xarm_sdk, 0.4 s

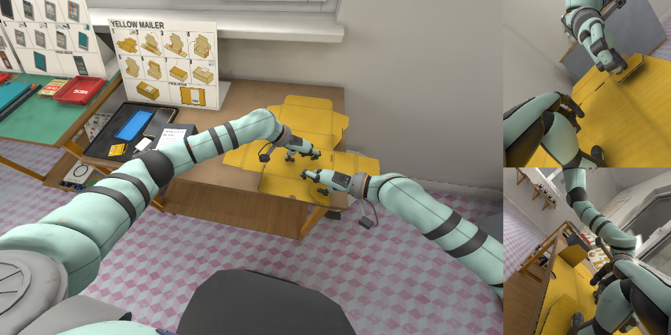R 466 -57 735, 14 47 -87, 25 83 49, 30, tips 13 10 91, 13 69 91, 6 37 62. L 556 -29 717, 4 -20 -98, -15 97 -21, 31, tips 13 -9 91, 13 -70 92, 5 -37 63. Base. Head 14 45. Camera 199 19 1243, 49 18 -86, 24 -97 -6
right.set_servo_cartesian([466.5, -56.8, 734.6, 150.6, 0.1, 163.1])
right.set_gripper_position(318)
right.move_thumb(12.8, 10.1, 90.6)
right.move_index(13.0, 69.1, 91.0)
right.move_middle(5.7, 36.6, 62.2)
left.set_servo_cartesian([556.2, -28.5, 717.1, -168.2, 0.2, -171.1])
left.set_gripper_position(331)
left.move_thumb(12.8, -9.3, 90.9)
left.move_index(13.1, -69.9, 91.8)
left.move_middle(5.0, -36.6, 62.7)
base.move(0.0, 0.0, 0.0)
head.move(14.3, 44.8)

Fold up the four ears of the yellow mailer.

right.set_servo_cartesian([480.6, -109.9, 791.0, 163.0, 0.0, 163.6])
right.set_gripper_position(320)
right.move_thumb(13.0, 8.9, 90.9)
right.move_middle(5.7, 36.6, 62.4)
left.set_servo_cartesian([555.5, -28.4, 712.0, -167.8, 0.0, -171.1])
left.set_gripper_position(358)
left.move_thumb(14.7, -6.0, 90.8)
left.move_index(13.1, -70.0, 91.8)
left.move_middle(5.8, -36.6, 62.3)
base.move(0.1, 0.0, 0.0)
head.move(14.1, 44.8)
